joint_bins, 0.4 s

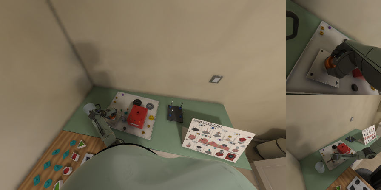R joints -13 23 67 -36 -80 76, 677 17 61, 0 0 -100, 49 -87 0, 48, tips 19 25 148, 32 89 150, 8 94 150, -13 50 71. Torso joints 826. Base. Head -29 49. Camera 100 -37 952, 57 -31 -76, -48 -88 0

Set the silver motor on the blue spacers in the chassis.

128 127 141 129 118 121 72 128 128 128 128 128 128 128 128 128 128 129 127 128 128 128 128 128 128
